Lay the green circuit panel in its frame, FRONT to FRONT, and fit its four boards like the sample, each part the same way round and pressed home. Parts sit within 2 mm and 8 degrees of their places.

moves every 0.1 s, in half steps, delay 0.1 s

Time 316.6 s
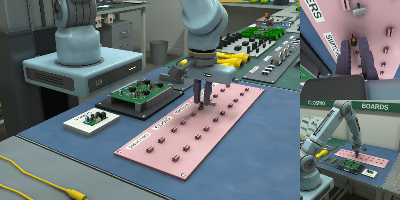C522 R531576430501600499585499447013e486462459

R502504499
hold
hold
R500500500500500500487
hold
hold
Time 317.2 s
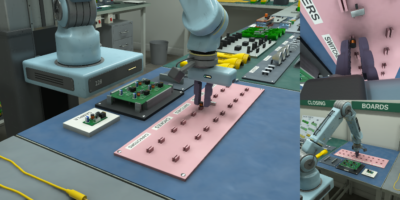C522 R531577430501600499584499445013e487463459

hold
hold
hold
hold
hold
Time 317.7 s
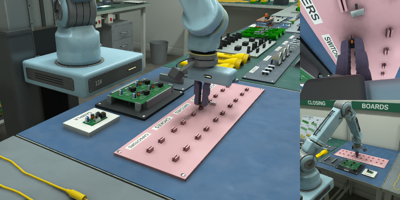C522 R531577430501600499584499445007e487463459

R500486500
R497472499
R482458505
R464454511
R435460520
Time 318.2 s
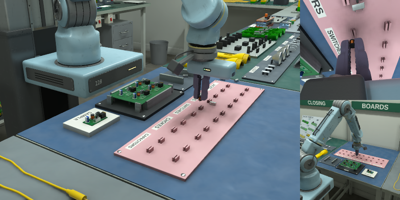C522 R530572430501600499584499445007e484460461

R408474527
R394486531
R391494533
R395500533
R397504532
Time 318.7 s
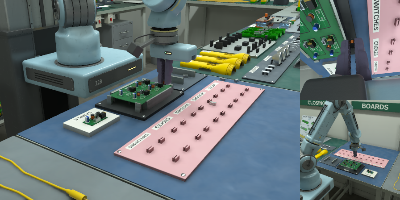C522 R506565437501600499584499445007e468448467

R412510525
R427520520
R455530512
R480532506
R495522503
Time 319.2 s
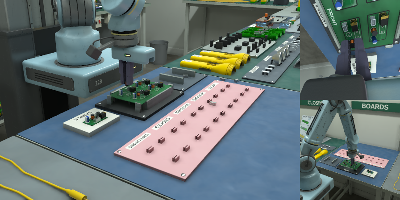C522 R485569443501600499584499445007e460445468

hold
hold
hold
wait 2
R500502500
R500504500500498500500
